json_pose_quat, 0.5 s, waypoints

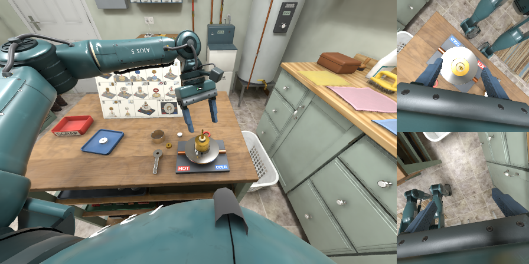R 311 -439 256, 0 0 -100, 0 -100 0, 110. L 421 52 186, -33 -27 -90, -66 75 1, 77. Base. Head 10 46. Camera 109 14 469, 69 12 -72, 17 -99 0
{"right": {"position": [0.311, -0.439, 0.256], "rotation": [0.000, -1.000, 0.000, 0.000], "gripper": 0.110}, "left": {"position": [0.421, 0.052, 0.186], "rotation": [0.206, 0.346, -0.912, 0.071], "gripper": 0.077}, "base": [0.000, 0.000, 0.000], "head": [0.169, 0.798]}

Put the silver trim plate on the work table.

{"right": {"position": [0.311, -0.438, 0.256]}, "left": {"position": [0.420, 0.053, 0.081]}}
